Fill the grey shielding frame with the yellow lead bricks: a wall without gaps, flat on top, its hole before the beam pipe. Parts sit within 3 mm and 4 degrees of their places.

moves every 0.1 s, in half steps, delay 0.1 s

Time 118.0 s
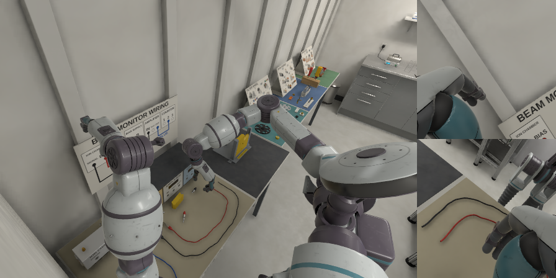C539 R510744449479597513584525452052t521522653i529594655m506595655e587649500 L428624385461585535563552443119t521514652i530370654m506370654e478690296

R434526422502498507500e420516457
R425524440502498507500e424516455
R421530478501498506500e437522460
R421528515e454522468
R437522530e471518478
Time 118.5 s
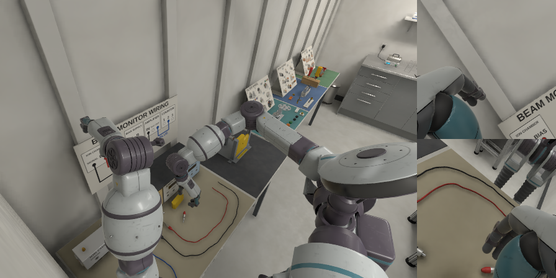C539 R491751431474595515584531454052t521522653i529594655m506595655e566653488 L428625385461585535563552443119t521514652i530370654m506370654e478690296

R459516527e482512487
R482508517
hold
hold
hold
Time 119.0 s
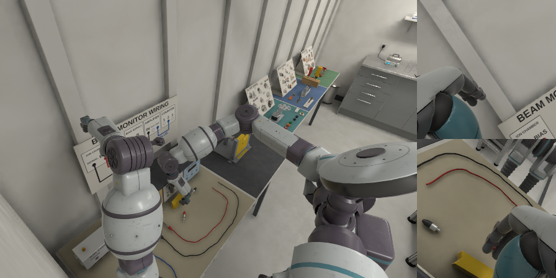C539 R481755437473595515583531454052t521522653i529594655m506595655e562656485 L428624385461585535563552443119t521514652i530370654m506370654e478690296

hold
hold
R499500502
R499500502
hold
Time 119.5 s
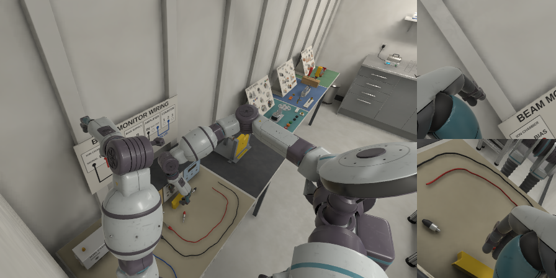C539 R481755437472595515583531454052t521522653i529594655m506595655e562656485 L428624385461585535563552443119t521514652i530370654m506370654e478690296

R500502500
hold
hold
R502510501t500503500i500497500m500497500
R502522504t500509499i500495499m500497499
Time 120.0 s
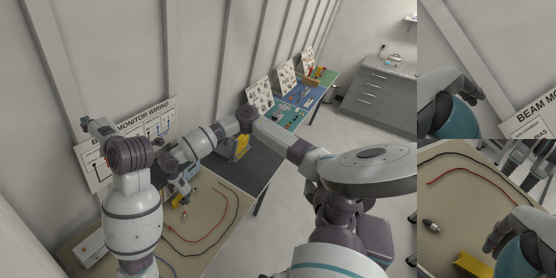C539 R481755437472595515583531454052t521522653i529594655m506595655e562656485 L428624385461585535563552443119t521514652i530370654m506370654e478690296

R502536504t500501501i500499500m500498500
R500540503502502501500t500503500i500497500m500498500
R502538501t501512498i500491499m500494499
R502530501t500499500i500499500m500499500
R500518500t500497500e495504496
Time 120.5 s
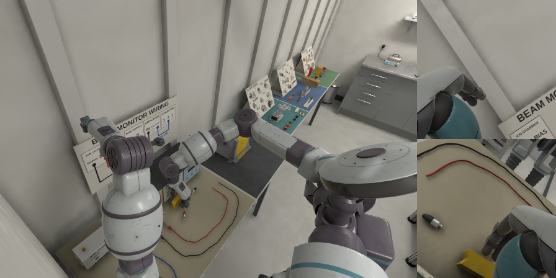C539 R481765437472595516583532454035t522531652i529586654m506589654e561661484 L428624385461585535563552443119t521514652i530370654m506370654e478690296

R500510500
R500504500
hold
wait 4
R501500498
hold
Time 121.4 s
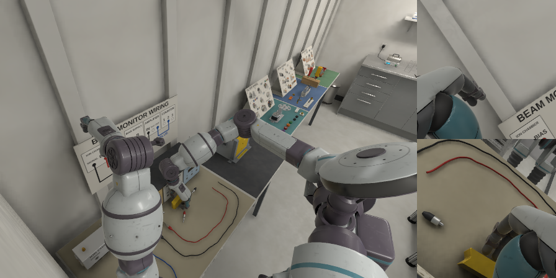C539 R481767438472595516583532454045t521525653i529590654m506591654e561662484 L428624385461585535563552443119t521514652i530370654m506370654e478690296

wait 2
Rt500503500i500497500m500497500
Rt500506500i500494500m500493500
Rt500509500i500491500m500490500
Rt500510500i500489500m500489500
Rt500509500i500489500m500489500
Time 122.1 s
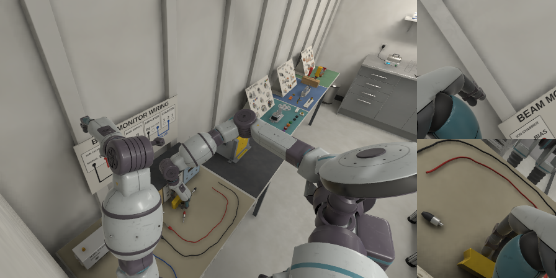C539 R481767437472595516583532454034t521530653i529585654m506585655e561662484 L428624385461585535563552443119t521514652i530370654m506370654e478690296

Rt500497500i500495500m500495500
Rt500504499i500497499m500498499
Rt502519495i500489496m500495497
Rt503534489i500482493m500491495
Rt504536487i500479492m501489495
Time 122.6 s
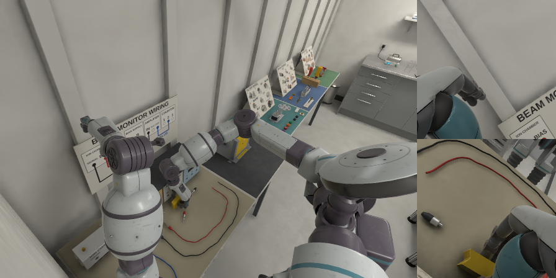C539 R482767437472595516583532454023t521534653i529577654m506578655e561662484 L428624385461585535563552443119t521514652i530370654m506370654e478690296

Rt504536486i500477491m501487494
R500500500500500500500t504535487m501486495
hold
Ri498477491
hold
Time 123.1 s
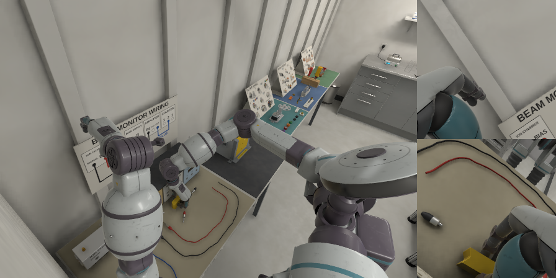C539 R481767437473595516583531454021t522536653i531577654m506578654e561662484 L428624385461585535563552443119t521514652i530370654m506370654e478690296

hold
R500482500
R500464500500502500500
R497448500500512500500
R503442500500522500500e513468510
R520444510498532499500e527470521
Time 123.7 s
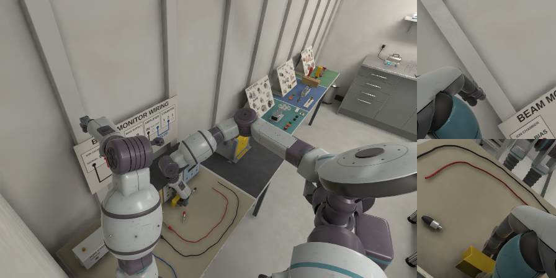C539 R481761438474595516581531451019t522538652i529578654m506578655e562660485 L428624385461585535563552443119t521514652i530370654m506370654e478690296

R538452526498540499500e549476535
R556462545498550499500e573482550
R571470559497556498500e592484557
R579472565494560498500e606486558
R579468565496562499500e615484554
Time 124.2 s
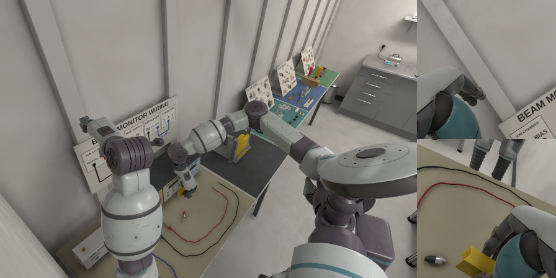C539 R493751447484596525555530422019t522538652i529578654m506578655e577654495 L428625385461585535563552443119t521514652i530370654m506370654e478690296

R580470563496562499500e618486547
R581472562496560499500e624488541
R577468564496560499500t503532488i500476491m500486494e625488534
R579470565496560499500e628492527
R578472566494560501500e631496519
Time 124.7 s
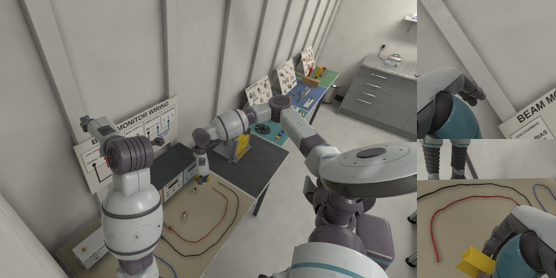C539 R515744465500596526503526404019t522538652i529578654m506578655e610650508 L428624385461585535563553443119t521514652i530370654m506370654e478690296

R578468566496560502500e633498510
R579470565497562500500e633502503
R580470563497562500500e634506496
R579470565496560502500e632510488
R578470566496560502500e629514480
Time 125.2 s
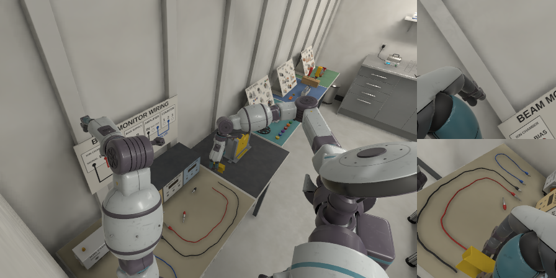C539 R536737483513597519449523417019t522538652i529578655m505578655e647650511 L428624385461585535563552443119t521514652i530370654m506370654e478690296

R578468566498560503500
R582470564499560502500
R580470566499560502500
R579468565499560504500
R580470566499560504500e603530453
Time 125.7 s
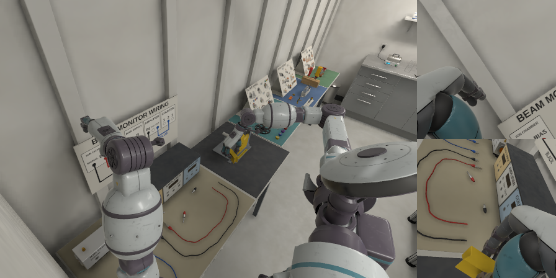C539 R558730501518598507411520458019t522538652i529578655m505578655e681655503 L428624385461585535563552443119t521514652i530370654m506370654e478690296

R580470566500560503500e594532449
R579468565500560503500e581528449
R579468565500560503500e577522448
R576472568500558503500t502531488i500475490m501486493e563520453
R566470572503556502500e545512464
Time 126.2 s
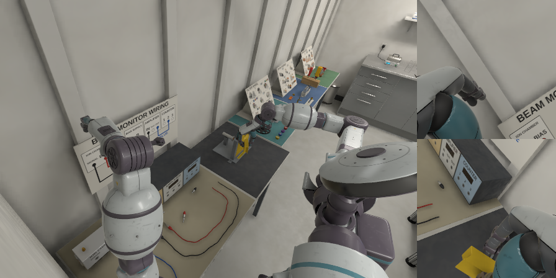C539 R580724519516599495402516514019t522538652i529578655m505578655e706663489 L428625385461585535563552443119t521514652i530370654m506370654e478690296

R542480577503546500500e519508485
R513484582502536501500
R484492591502526501500
R469496594503520500500
R469498587503514500500
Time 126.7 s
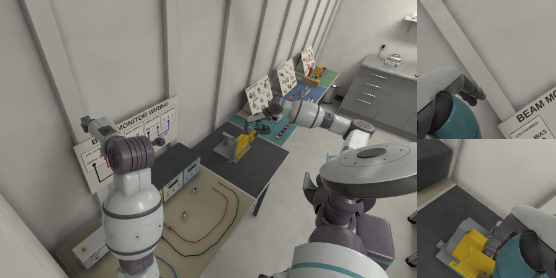C539 R589721541511599490416514552019t522538652i529577655m505577655e709664486 L428624385461585535563552443119t521514652i530370654m506370654e478690296

R479500574503510500500
R493500552503506500500
R503500530
R503496512503500500500
R500494503
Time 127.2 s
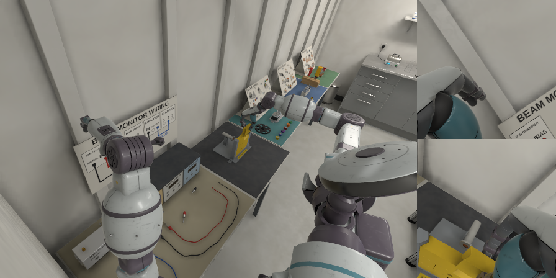C539 R585723559510599490421514559019t522538652i529577655m505577655e700660493 L428624386461585535563552443119t521514652i530370654m506370654e478690296

hold
hold
hold
hold
R500492497
